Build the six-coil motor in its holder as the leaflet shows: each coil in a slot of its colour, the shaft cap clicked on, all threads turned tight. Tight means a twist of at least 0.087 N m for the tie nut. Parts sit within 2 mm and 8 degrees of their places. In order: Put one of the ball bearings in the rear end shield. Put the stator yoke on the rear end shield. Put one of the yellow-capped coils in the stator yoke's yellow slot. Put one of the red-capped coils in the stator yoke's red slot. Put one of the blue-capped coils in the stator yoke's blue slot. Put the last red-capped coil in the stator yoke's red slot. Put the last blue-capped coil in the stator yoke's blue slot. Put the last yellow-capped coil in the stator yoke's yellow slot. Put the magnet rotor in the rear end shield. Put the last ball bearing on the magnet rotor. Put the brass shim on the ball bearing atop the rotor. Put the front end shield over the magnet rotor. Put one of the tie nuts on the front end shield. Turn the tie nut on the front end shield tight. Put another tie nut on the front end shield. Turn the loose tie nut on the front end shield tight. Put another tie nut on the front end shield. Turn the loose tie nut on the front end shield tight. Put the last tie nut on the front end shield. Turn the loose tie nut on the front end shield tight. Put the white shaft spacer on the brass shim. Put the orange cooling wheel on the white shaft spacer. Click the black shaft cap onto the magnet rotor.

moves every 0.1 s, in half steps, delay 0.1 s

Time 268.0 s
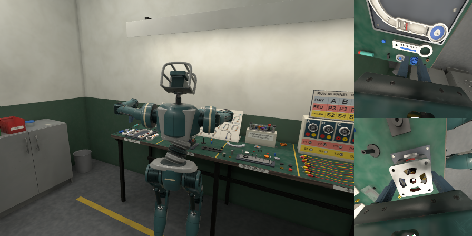C513 R528628634502600501453501412090e600580622 L384622711479597513451501413022e383570630

R500506500500502500500
R500506500
R500504500500500500500
R500502500
hold
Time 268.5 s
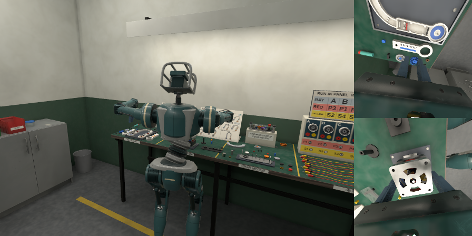C513 R528630634502600501453501412090e600581622 L384622711479597513451501413022e383570630

hold
R500508500
R500516500
R500520500
R500518500
R500514500
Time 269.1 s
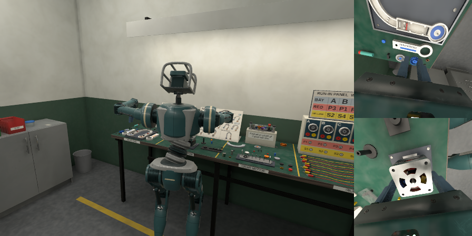C513 R528632634502600501453501412090e600583621 L384622711479597513451501413022e383570630

R500510500
hold
R500502500
hold
hold
R500502500502500501510
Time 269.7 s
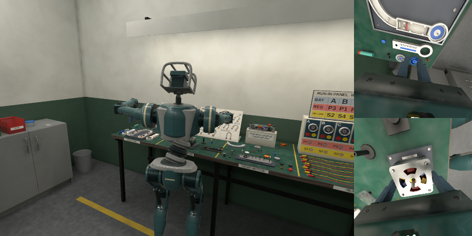C513 R528635634502600500453501412090e600584621 L384622711479597513451501413022e383570630

hold
hold
hold
R500492500
R500480500
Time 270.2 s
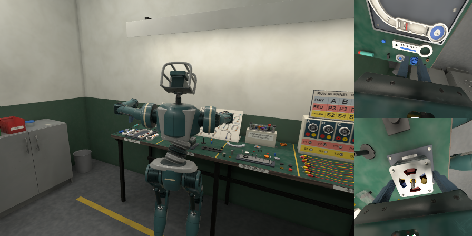C513 R528635634502600501453502412100e600584621 L384622711479597513451501413022e383571630

R500464500
R500448500
R500442500
R500450500
R500466500
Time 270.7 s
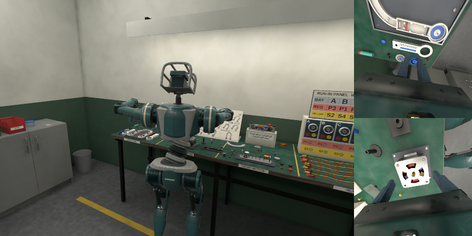C513 R528624634502600501453502412100e600579622 L384622711479597513451501413022e383570630

hold
hold
hold
B498500497
B493498486
R501500498 B486496471
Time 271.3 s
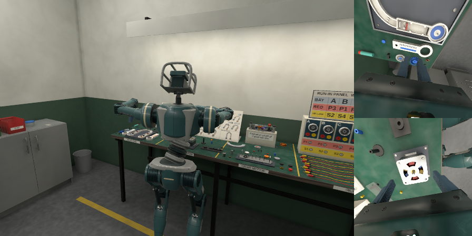C513 R528621634502600501453502412100e600576622 L385622711479597513450501413022e383570630

B478493456
B471492445
B466491435
B463490429
B461490425
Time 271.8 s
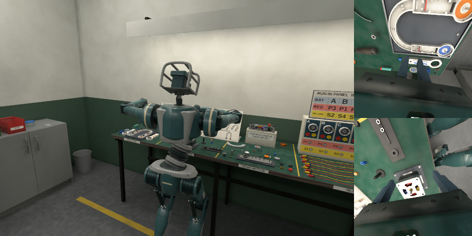C513 R538621618502600501441502419100e609576592 L407622715481597516439501421022e397570636

B462490426
B464491429
B468492437
B473493447
B480494460
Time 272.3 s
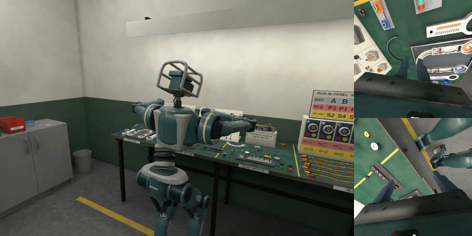C513 R553621582502600500420502440100e613576542 L454622712486597521419501442022e420570639

B487496475
B495498489
hold
hold
hold
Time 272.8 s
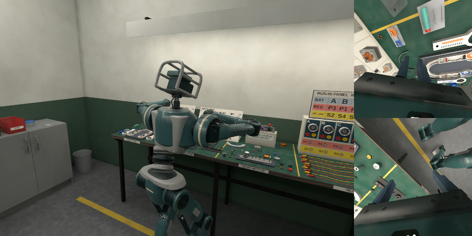C513 R555621571502600500416502447100e611576526 L468622709488597522414501449022e427570639

hold
hold
hold
L525500478498496499500
L551500455499494498500
L572500438497492497500
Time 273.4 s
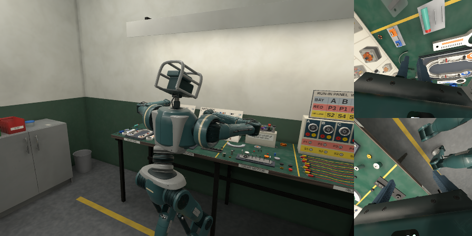C513 R555621572502600500416502446100e612576526 L469622707488597521415501448022e427571640

L577502431495490496500
L582502426495488494500
L582502426495488494500
L582502428495490496500
L584502429495490496500
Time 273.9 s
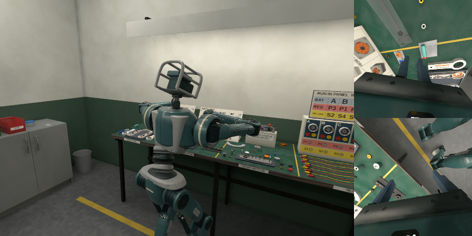C513 R555621572502600500416502446100e612576526 L489622690489598518420502440022e432571641

Re500502500 L582500428495490496500e544494513
L582500428495490494500e549492512
L582500428497490495500
L582502426495488494500
L582502428495488496500
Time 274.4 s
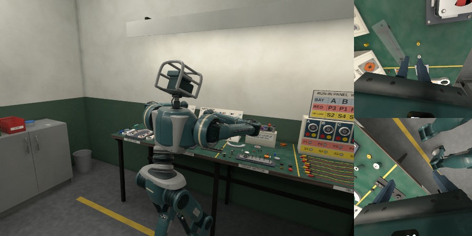C513 R555621572502600500416502446100e611577526 L509622673491599514425502433022e444570645

L582502428495490496500
L582502428495490494500
L582500428495490494500
L582500428495490496500
L582500428495490496500
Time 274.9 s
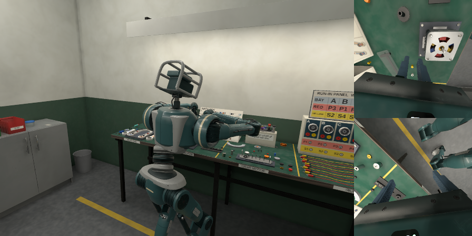C513 R555621572502600500416502446100e611577526 L533623652493599509433502425022e462571646

L582502428495488494500e581498486
L582502428497488495500e578494481
L582502428497490497500
L582500428495490496500
L582498428495490494500
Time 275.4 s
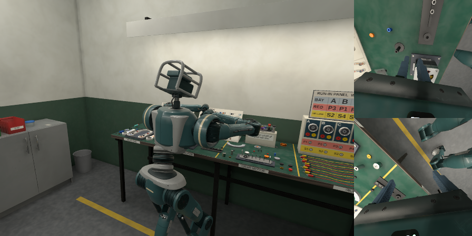C513 R555621572502600500416502446100e611577526 L555623633495600505441501419022e484571642

L582500428495490494500
L582502428497490495500
L582502428497490495500
L581506430495490494500
L576516435495490494500
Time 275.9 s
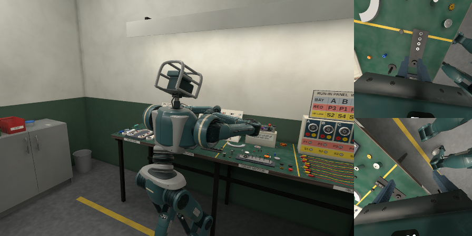C513 R555621572502600500416502446100e611577526 L577623614498600502450501414022e505571630

L550542456499492498500
L522562481
L505560497
L501544502
L499524502
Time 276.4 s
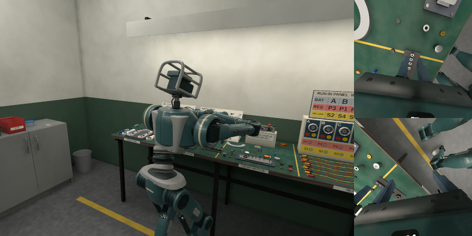C513 R555621572502600500416502446100e611577526 L588634604500600500455500411022e515577621

hold
hold
L500500500
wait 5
L499500502
hold
hold
hold
L495514503
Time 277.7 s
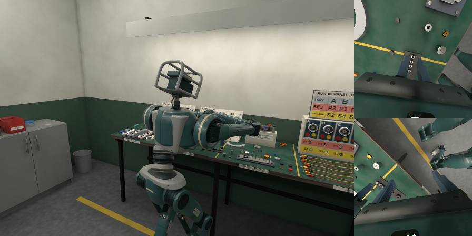C513 R555621572502600500416502446100e611577526 L588637605500600500454500411022e515578621

L490528505498502499500
L490540505
L493544504
L496536501
L498526501
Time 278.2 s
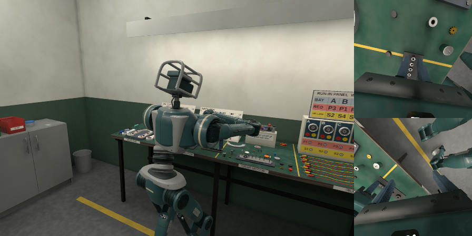C513 R555621572502600500416502446100e611577526 L586646606500600500454500411022e513582623

hold
L500504500
hold
L500500500500500500478
hold
hold
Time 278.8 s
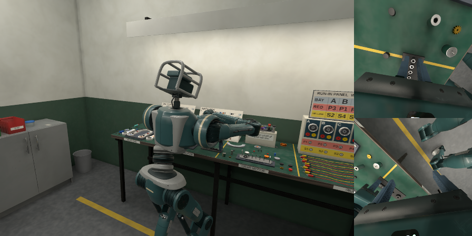C513 R555621572502600500416502446100e611577526 L585648606500600500454500411022e513584622

hold
hold
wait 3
L500484500
L500466500
L500442500
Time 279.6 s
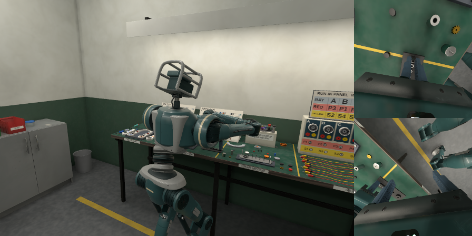C513 R555621572502600500416502446100e611577526 L585646606500600500454500411010e513583623

L498428499
L498422499
L499424498
L501438498
L500454500
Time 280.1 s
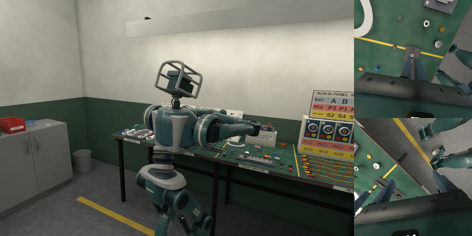C513 R555621572502600500416502446100e611577526 L585629606500600500454500411010e513574624

L500478500
hold
hold
L500500500
L496500501500498500500
L477500508500486500500
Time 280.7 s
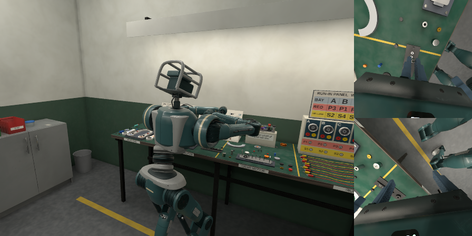C513 R555621572502600500416502446100e611577526 L585623606500600499454500411010e513571624

L456500514500472500500
L442500520498464499500
L440500520498462499500
L440500520498460501500
L440500520499460502500
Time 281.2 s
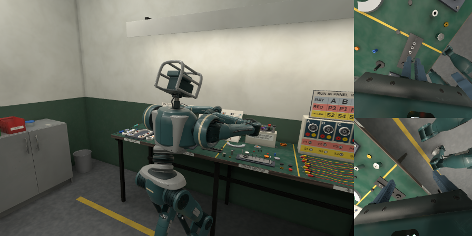C513 R555621572502600500416502446100e612577526 L574623609501600500476500403010e503572632

L439500522499462502500
L439500522498462499500
L440500520498462499500
L438500519499462502500
L439500522499460502500
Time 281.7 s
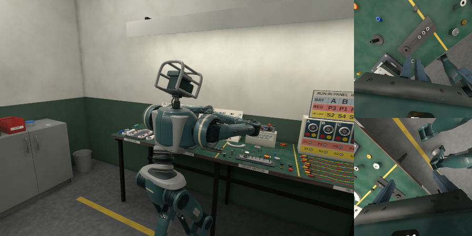C513 R555621572502600500416502446100e612577526 L558622615501600500512499401010e488573640

L439500522498462499500
L439500522498462499500
L440500520499462502500
L440500520499460502500
L440500520498460499500
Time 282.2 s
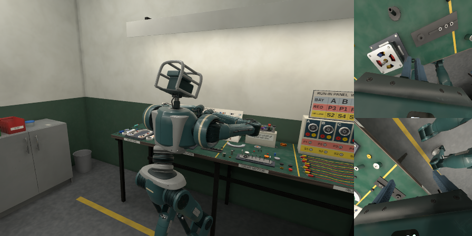C513 R555621572502600500416502446100e612577526 L542622620500600500546500411010e472573645

L440500520498462499500
L440500520500462500500
L439500522499462502500
L439500522499462502500
L440500520498462499500
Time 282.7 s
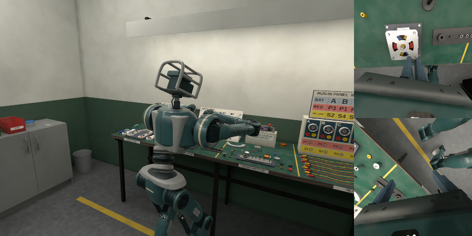C513 R555621572502600500416502446100e612577526 L526622625500600500574500433010e455574646

L445504517498464499500
L463518512500476500500
L484530506
L495524503
L499508502
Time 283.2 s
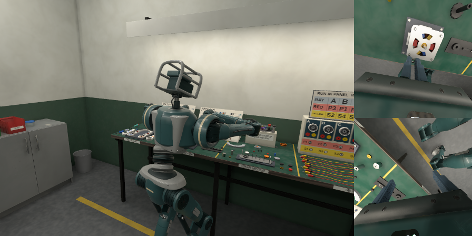C513 R555621572502600500416502446100e611577526 L515625629500600500589500454010e442575644

hold
hold
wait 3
L496508501
L489516503
L487522502
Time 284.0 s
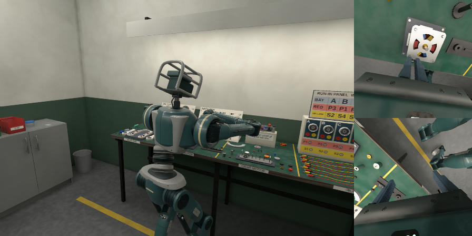C513 R555621572502600500416502446100e611577526 L515627629500600500588500453010e441576644

L491520503
L495512503
hold
hold
L501504498
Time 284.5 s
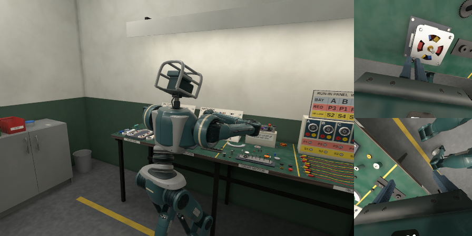C513 R555621572502600500416502446100e611577526 L512631630500600500588500453010e439577643

L501510498
L500512500
L500510500
hold
hold
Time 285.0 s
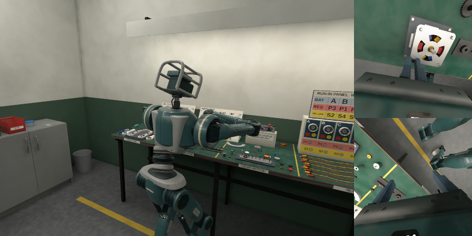C513 R555621572502600500416502446100e611577526 L512632630500600500588500453010e439577643

L500508500499540502500e502496501
L498508499501582502500e500496500
L498508499501604502500e500498500
L498508499501604502500e500500500
L500508500501604502500e502498501
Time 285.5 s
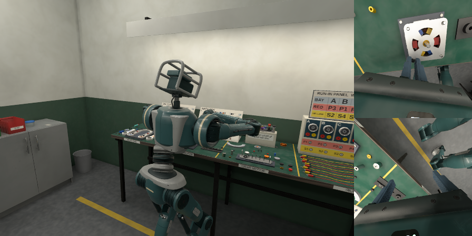C513 R555621572502600500416502446100e611576526 L512632630500600500565500424010e439577643

L500506500501606502500
L500506500501606502500
L500506500502604501500
L500506500502604501500
L500506500503606503500
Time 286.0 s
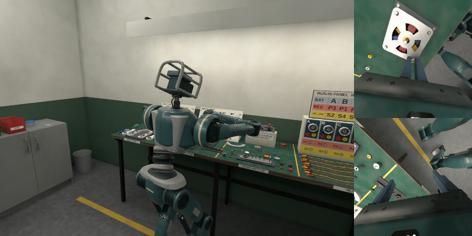C513 R555621572502600500416502446100e612577526 L512632630500600500468500405010e439576643

L500506500503606503500
L500506500501604502500e498494501
L500506500501604502500
L500506500501606502500
L500506500501606502500
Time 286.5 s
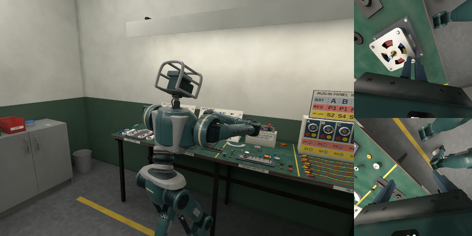C513 R555621572502600500416502446100e611577526 L512632630500600500405500470010e439575644

L501506498501606502500
L501506498501604502500
L501506498501604502500e504494501
L501506498501606502500
L501506498504604501500
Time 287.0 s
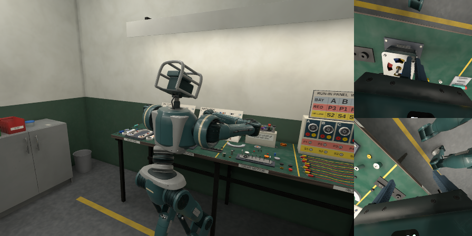C513 R555621572502600500416502446100e611577526 L513632630500600500420500560010e439575644

L498506499504604501500
L498504499501598502500
L498498499501564502500
L498492499
hold
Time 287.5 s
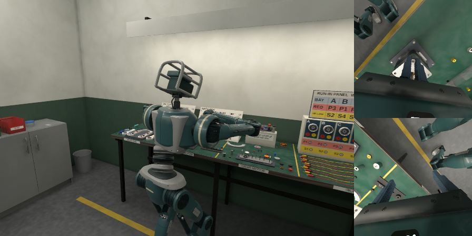C513 R555621572502600500416502446100e611577526 L513632630500600499487501599010e439575644

hold
L500490500500502500510
L500490500500502500507
hold
hold
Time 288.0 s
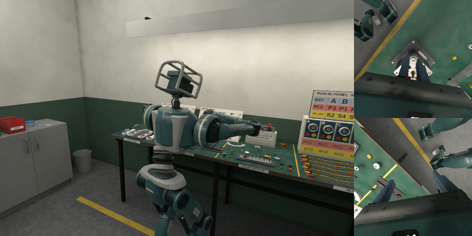C513 R555621572502600500416502446100e611577526 L513631630500600499493501600017e439575644

L500502500499492502500
L500502500500456500500
L500500500498416499500
L500500500498396499500e498496501
L500500500498392499500
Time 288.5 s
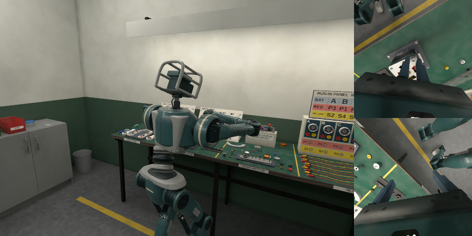C513 R555621572502600500416502446100e611577526 L513631630500600500454500589017e439575644

L500500500499392498500
L500500500497392497500
L500500500496392499500
L500500500498394499500e502498501
L500500500498394499500
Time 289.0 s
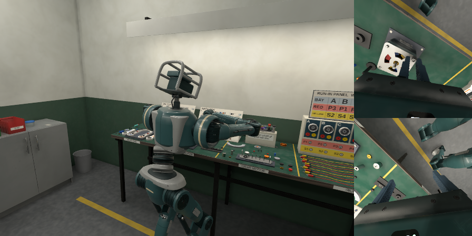C513 R555621572502600500416502446100e611577526 L513631630500600499401500510017e439575644

L500500500499392498500
L500500500499392498500
L500500500499394498500e500496500
L500500500496392499500
L500500500496392499500
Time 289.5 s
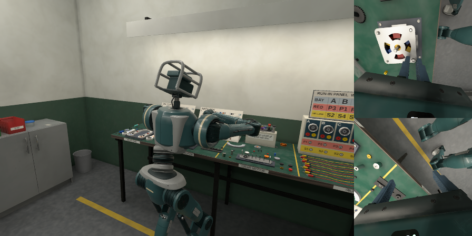C513 R555621572502600500416502446100e611577526 L513631630500600500429500430017e440575644

L500500500498392499500
L500500500499392498500
L500500500499392498500
L498500499498392499500e496496501
L500500500498394499500
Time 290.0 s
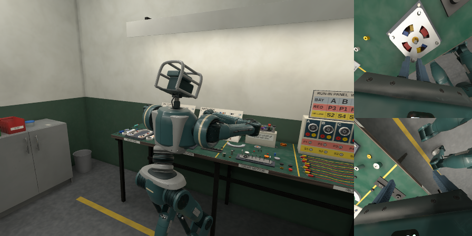C513 R555621572502600500416502446100e611577526 L513631630500600500528500404017e439576644

L500500500499392498500
L500502500497392497500
L500500500496392499500
L500500500498392499500e502498501
L500502500498400499500
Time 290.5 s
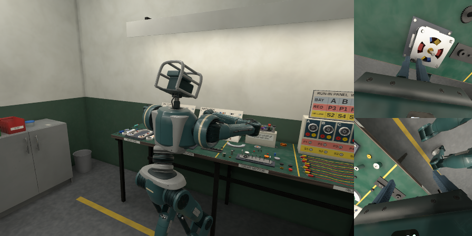C513 R555621572502600500416502446100e611577526 L513631630500600499595500470017e439576644

L498508499498436499500
L498514499500474500500
hold
hold
L500502500
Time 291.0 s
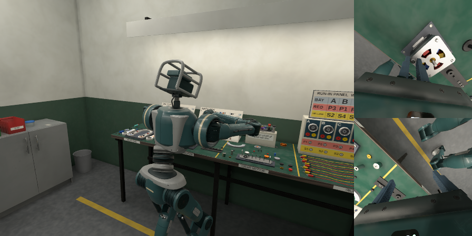C513 R555621572502600500416502446100e611576526 L512633630499600500600501508017e439577644

L500502500498500499483
hold
hold
hold
L500502500502524501500
L500502500502566501500
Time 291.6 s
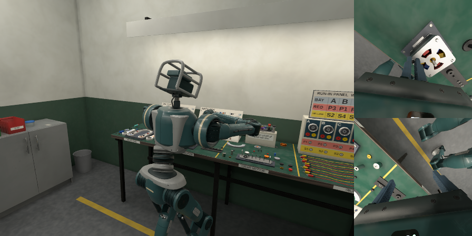C513 R555621572502600500416502446100e611576526 L512633630500600499600500508009e439577644

L500502500502596501500
L500502500502608501500e500496500
L500502500504608501500
L500502500504610501500
L500502500502608501500
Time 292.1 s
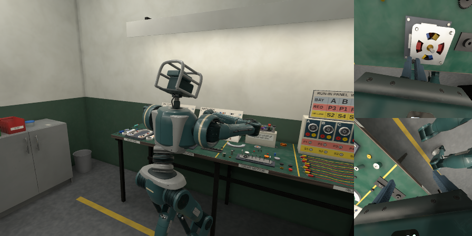C513 R555621572502600500416502446100e612577526 L512633630499600499582500442009e439576644

L500502500502608501500
L500502500502608501500e500494500
L500502500504608501500
L500502500504608501500
L501502498502608501500
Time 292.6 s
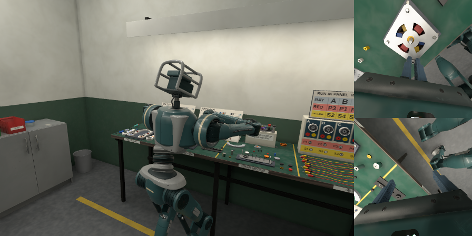C513 R555621572502600500416502446100e611577526 L512633630499600499487499401009e439576644

L501502498502608501500
L501502498502608501500
L501502498502608501500e502492501
L501502498502608501500
L501502498504608501500
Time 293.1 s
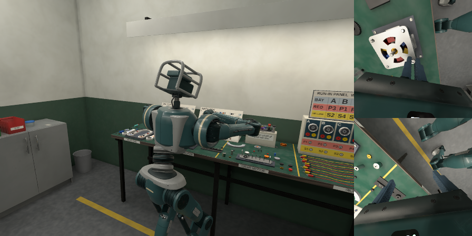C513 R555621572502600500416502446100e611577526 L512633630499600499411499455009e439575644

L501502498502608501500
L499502498502610501500
L499502498502610501500
L499502498504608501500
L499502498504608501500e500494500
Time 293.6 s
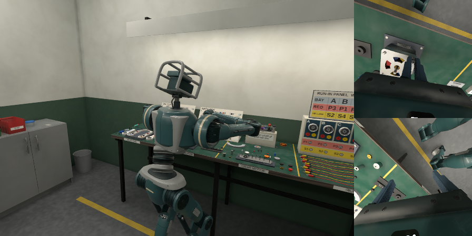C513 R555621572502600500416502446100e611577526 L512633630500600500413500550009e439575644

L499502498503608503500
L499502498501610502500
L498502499501584502500
L498502499502544501500
hold
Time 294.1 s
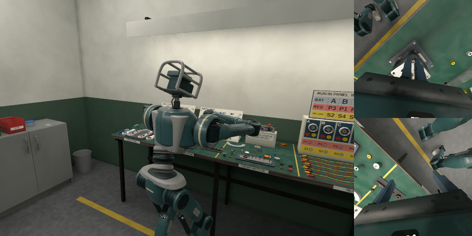C513 R555621572502600500416502446100e611577526 L512633630500600499487500599009e439575644

hold
L498502499500500500510
L498502499500498500508
L500502500500498500500
hold
